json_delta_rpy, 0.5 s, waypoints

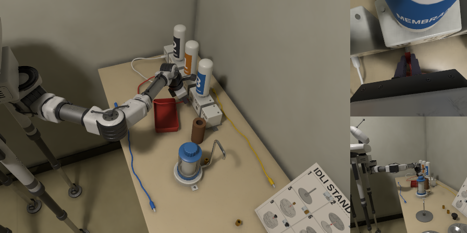R 869 -28 47, 37 0 -93, 1 -100 0, 13. Base. Camera 487 -820 968, 25 59 -77, 93 -37 2

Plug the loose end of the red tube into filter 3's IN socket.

{"arm": {"position": {"x": 13.8, "y": -0.3, "z": 0.2}, "rotation": {"roll": -0.1, "pitch": -0.2, "yaw": 0.0}, "grip": 0.00}, "base": {"forward": -0.1, "left": 0.0, "turn_left": 0.0}}
